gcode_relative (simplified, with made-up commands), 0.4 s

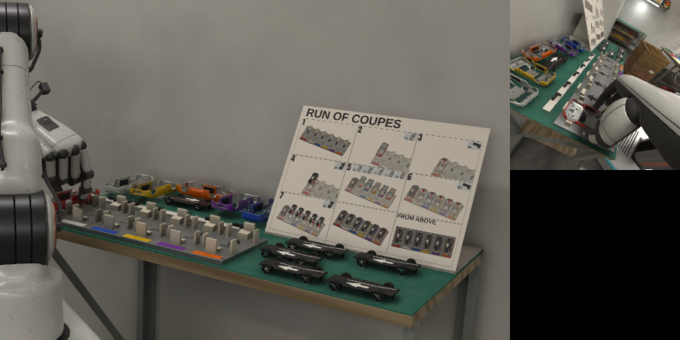R 318 508 41, 18 9 -98, 49 -87 1, 31, tips 22 31 176, 22 102 178, 9 64 89, -15 61 79, -31 60 72. Base. Camera -260 -1224 497, 51 83 -21, 86 -51 5

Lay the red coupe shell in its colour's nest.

G91 G1 X-0.2 Y0.0 Z-0.4 A0.0 B0.0 C0.0 S30.9
M100 (thumb) -2.0 -19.9 4.0
M100 (index) -2.1 17.7 3.5
